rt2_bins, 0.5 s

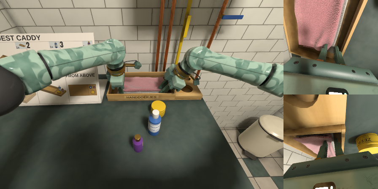R 615 -224 36, 28 43 -86, -95 23 -20, 22. L 662 -37 39, 19 -6 -98, -95 23 -20, 22. Base. Camera 226 -22 406, 70 -19 -69, -26 -97 0

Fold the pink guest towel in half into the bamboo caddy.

0 128 128 128 128 128 128 204 128 128 127 128 128 128 204 128 128 128
